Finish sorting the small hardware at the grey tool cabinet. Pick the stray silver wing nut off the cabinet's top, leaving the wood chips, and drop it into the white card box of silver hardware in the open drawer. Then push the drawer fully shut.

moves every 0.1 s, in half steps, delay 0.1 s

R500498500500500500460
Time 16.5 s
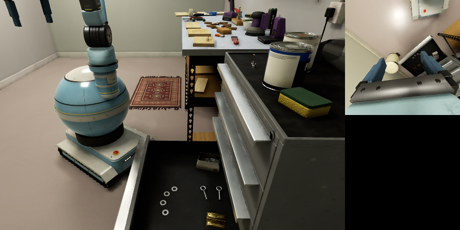C531 R378530452500600500559500581094e383443559

R508498501500500500460
R518500503500500500460
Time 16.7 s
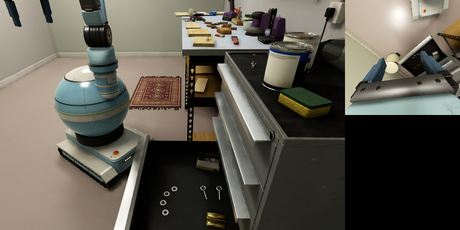C531 R378530452500600500559500581094e383443559

R539502505500502500460
R560504506498502499460
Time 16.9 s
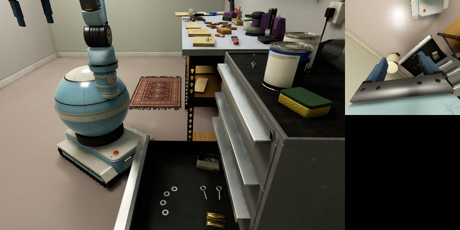C531 R380530452500600500559500580079e383443559

R582504509498504499462
R597506510497508497500
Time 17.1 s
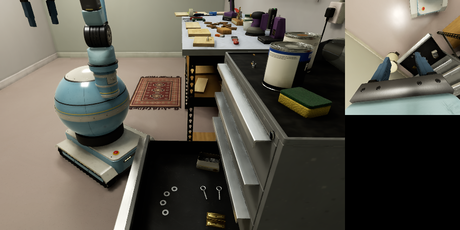C531 R390531453500600499561501580056e385442560

R608508510497512497500
R610508511495514496500
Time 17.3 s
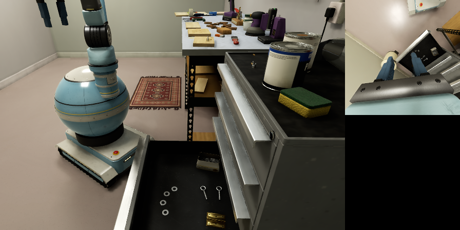C531 R401532454501600498564501577038e387442561

R610508509495516496500
R610508511495516496500
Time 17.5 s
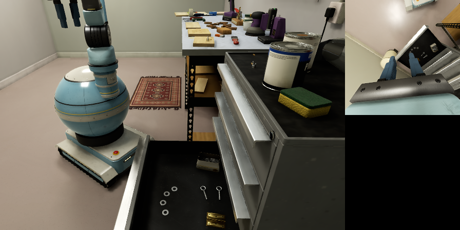C531 R410533455502600497567501574036e388442561

R610508509495516496500
R610508511495516496500
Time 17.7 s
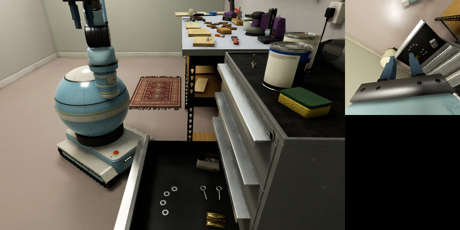C531 R422534456503600495571502570036e391442561

R610508509495514496500
R610508511495514496500
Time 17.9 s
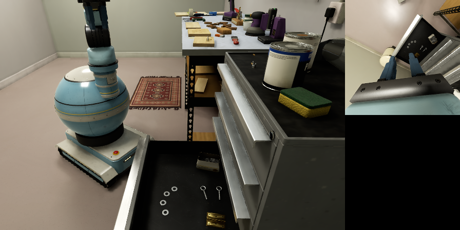C531 R437535457504600492576502565036e394443560

R610508509495516496500
R610508511494516493500
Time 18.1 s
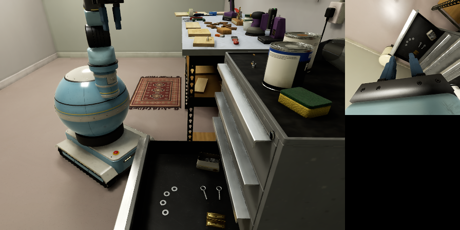C531 R445536458504599491579502561036e396443559

R608508509494516493500
R608508510495516496500
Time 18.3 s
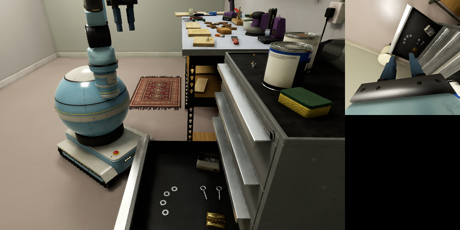C531 R457537459506599489582502556036e399444558

R610508511495514496500
R610508511495514496500
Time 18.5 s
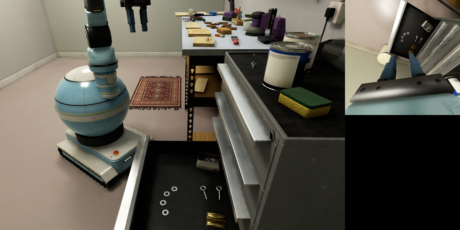C531 R472539461506599486586502550036e405446554

R608506509495516496500
R608508509495516496500
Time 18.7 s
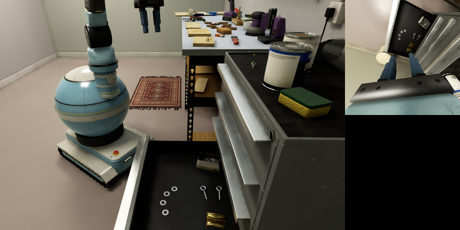C531 R480540462507599485588501547036e408447553

R608508510493516495500
R610508511493514495500e553524476
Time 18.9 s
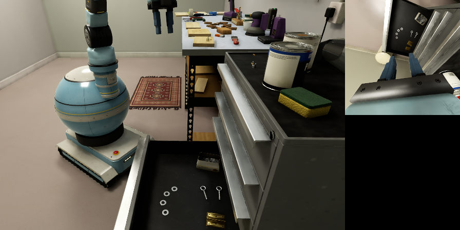C531 R495541463507598482592501540036e417450550

R610508511495514496500
R608508510495516496500
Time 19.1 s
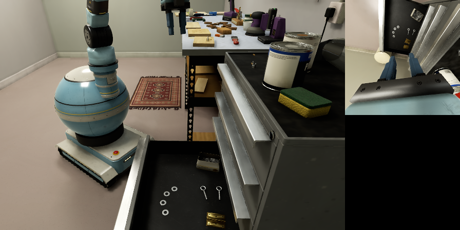C531 R504542464507598480593501536036e419452548

R608506510495516496500
R608506509493516495500
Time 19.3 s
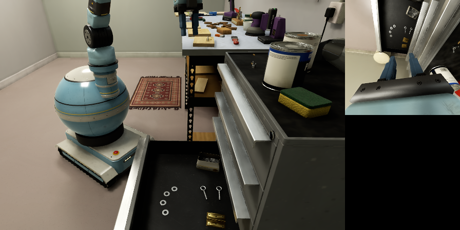C531 R518543465507597477596500529036e430457545

R610508509493516495500
R608508510493514495500
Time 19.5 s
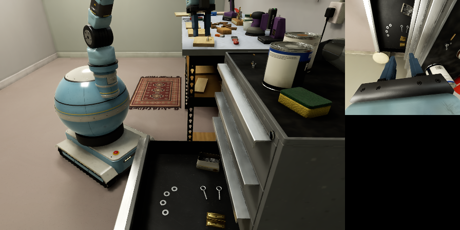C531 R530544466507597475597499523036e438461544

R606508510495514496500
R608508510495516496500
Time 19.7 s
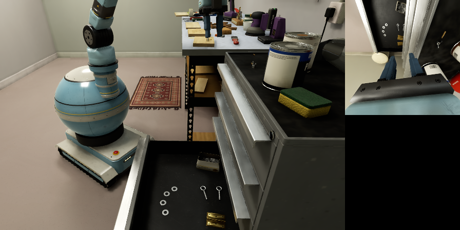C531 R541545467507596473598498518036e446466543

R608512509495516496500
R607516508493514495500
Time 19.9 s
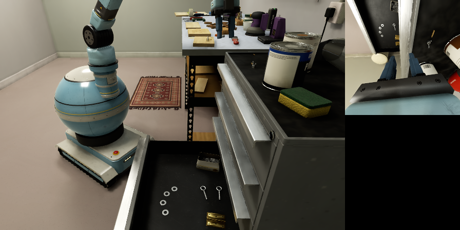C531 R553547468506596471599497512036e455473543

R600522503495512496500
R589530499497510497500
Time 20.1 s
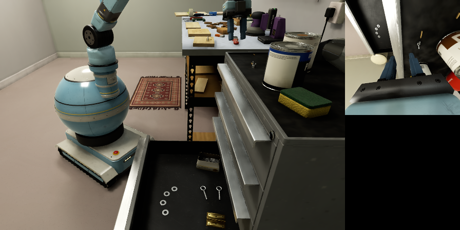C531 R564549469506595469600496508036e464481542

R571534496497506497500
R553536495
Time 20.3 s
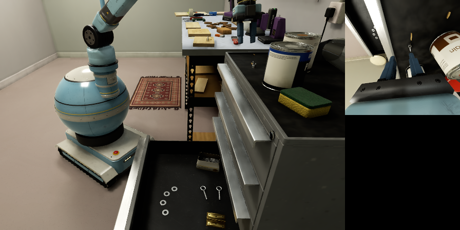C531 R570552468506595469600496505036e468486541

R533528492
R520522493
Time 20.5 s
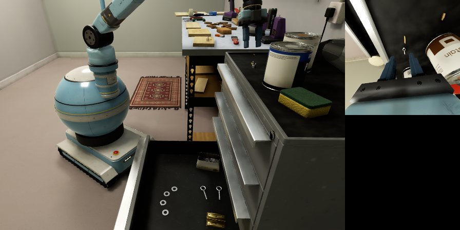C531 R575556468506594468600495505036e473492540

R510508497
hold
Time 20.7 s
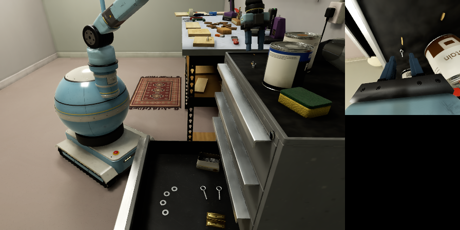C531 R577559467506594468600495505036e476496539

hold
hold
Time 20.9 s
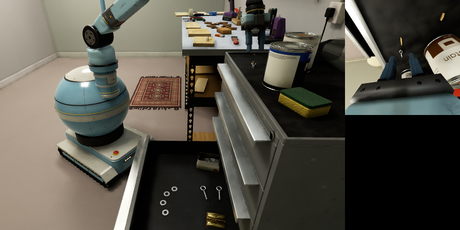C531 R577559467507594468600495505036e476497539

hold
hold
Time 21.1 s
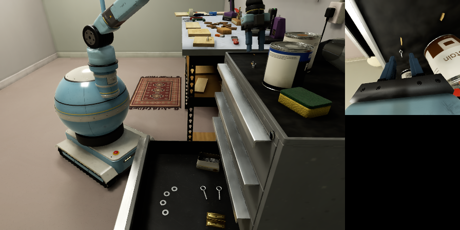C531 R577559467507594468600495505036e476497539

hold
R497494501
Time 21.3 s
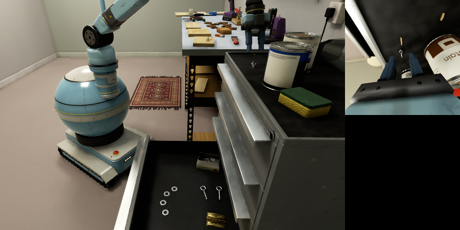C531 R577559467507594468600495505036e476497539

R497492501
hold
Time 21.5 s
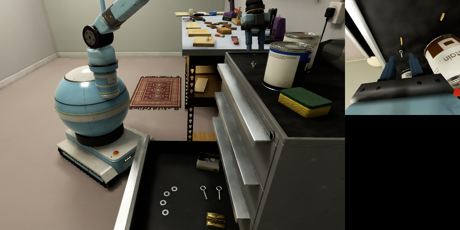C531 R577558467507594468600495505036e476496539

hold
hold
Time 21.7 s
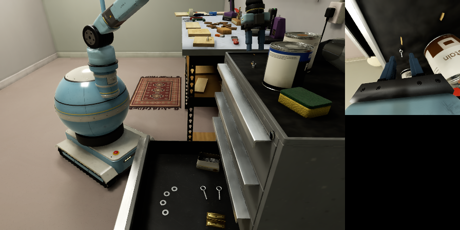C531 R577558467507594468600495505036e476496539

R497506497500502500500
R497518490500504500500
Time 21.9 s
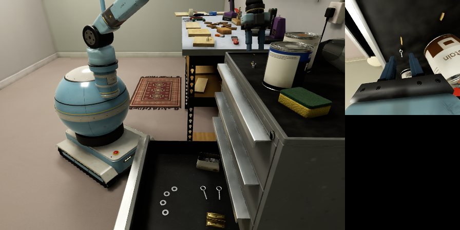C531 R577559467506594468600495505036e476497539

R498532484500504500500
R498538482500504500500
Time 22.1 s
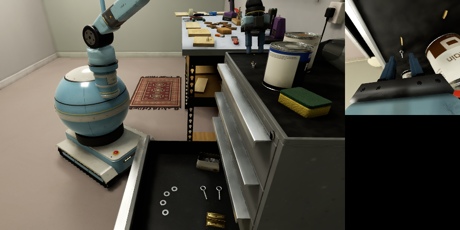C531 R577562465506594468600495503036e477498538

R496538483
R497530486
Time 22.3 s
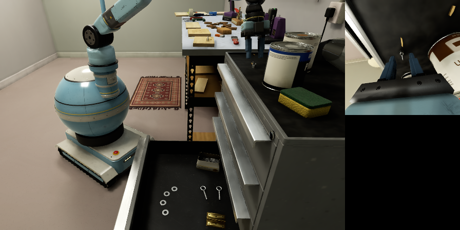C531 R577567463505594468600495502036e478500537

R498520488
R498514493
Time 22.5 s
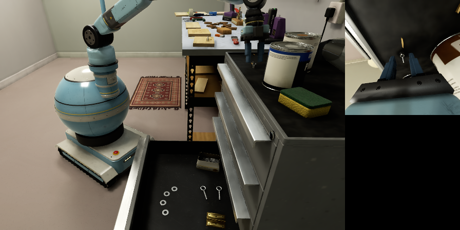C531 R577570462505594468600495502036e478502536

R497504497
hold
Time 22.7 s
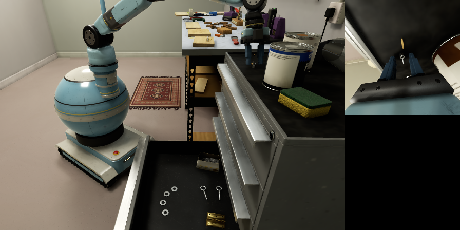C531 R577571461505594468600495502036e478502536

hold
R499496502500500500464
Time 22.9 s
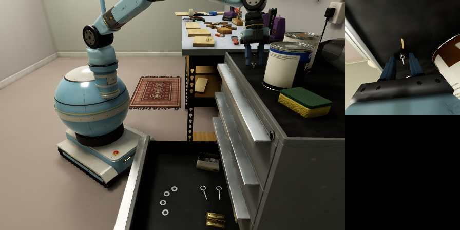C531 R577571461505594468600495502036e478502536

hold
hold
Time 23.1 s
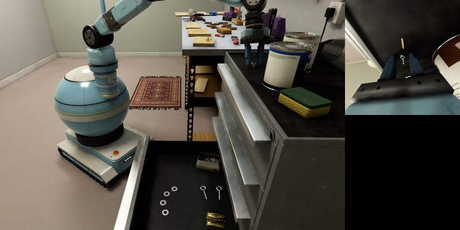C531 R577571461505594468600495502036e478502536

hold
hold
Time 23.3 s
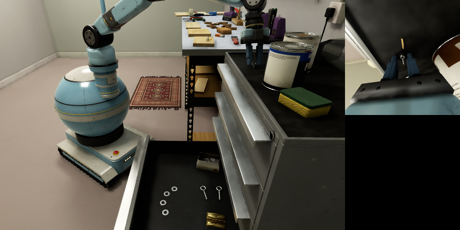C531 R577571461505594468600495502017e478502536

hold
hold
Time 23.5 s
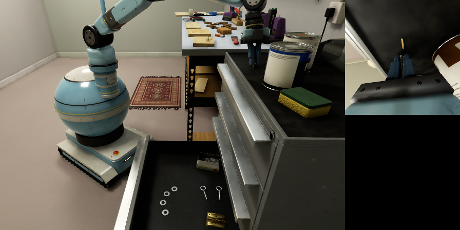C531 R577571461505594468600495502011e478502536

hold
hold
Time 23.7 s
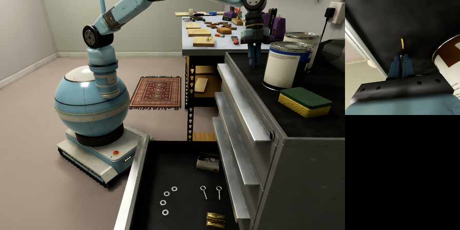C531 R577571461505594468600495502011e478502536

hold
R498484506
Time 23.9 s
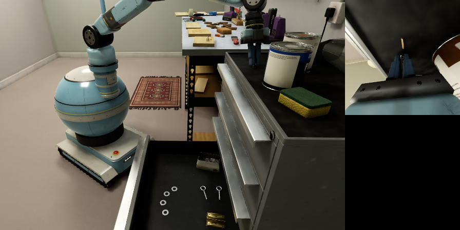C531 R577571461505594468600495502011e478502536

R496470509
R491450518
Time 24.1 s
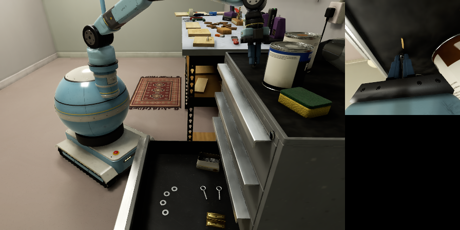C531 R577569462505594468600495502011e478502536

R481442520500498500500
R462444519498494499500
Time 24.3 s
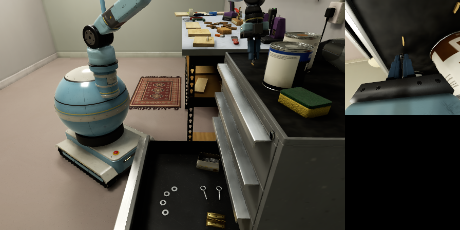C531 R576564464505594468600495502011e477499537

R441458513499488497500e437414514
R419476509497478497500e415402509
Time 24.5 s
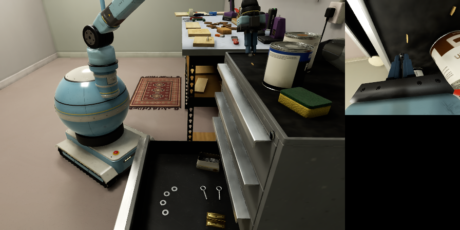C531 R569558466508594467600494507011e469488540

R403488505495470496500
R397498504495464496500
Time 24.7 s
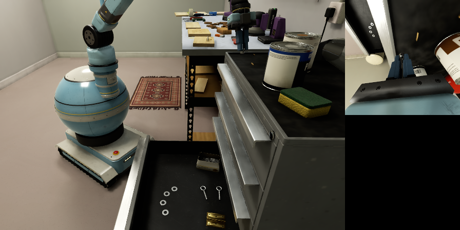C531 R560557466513593466598493517011e459477541

R393502503494464498500
R397516504493464497500
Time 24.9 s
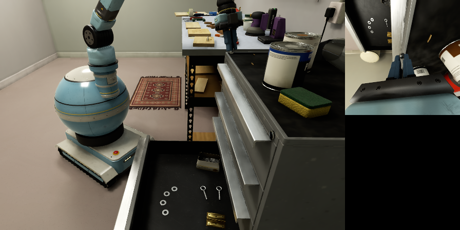C531 R551558466517593466596492528011e454472542

R406534508493462495500
R428560508495462496500
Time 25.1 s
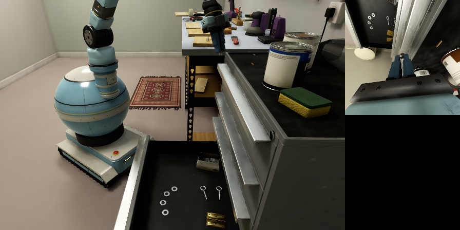C531 R541560466523591466591492540011e444465543

R452582511495462496500
R480598513495464496500
